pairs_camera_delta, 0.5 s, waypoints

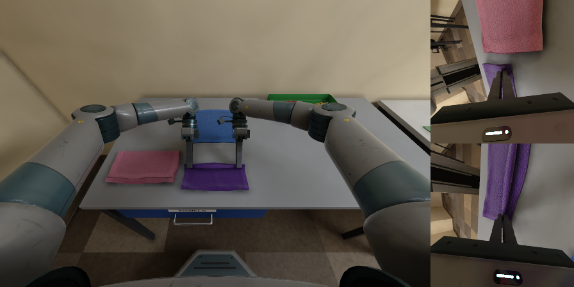R 106 96 707, 0 100 8, 0 -8 100, 4. L -115 96 707, 0 100 9, 0 -9 100, 4. Base. Head 0 49. Camera 1424, 0 -66 -76

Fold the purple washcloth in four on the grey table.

R: position x=+1 y=+2 z=+2 rotation rx=-1.0 ry=+0.4 rz=-0.3 grip=-4 | L: position x=-1 y=+1 z=+3 rotation rx=-0.9 ry=-0.2 rz=-0.1 grip=-4 | base forward=+0 left=+0 turn_left=+0.0
